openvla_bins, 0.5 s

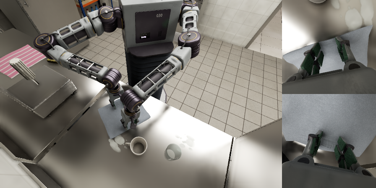R -145 57 790, -2 57 82, -87 40 -30, 49. L -65 167 713, -11 61 79, -87 33 -37, 48. Camera 705, 2 -57 -82

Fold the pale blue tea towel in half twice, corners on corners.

128 127 126 128 128 128 111 128 127 126 128 128 128 110
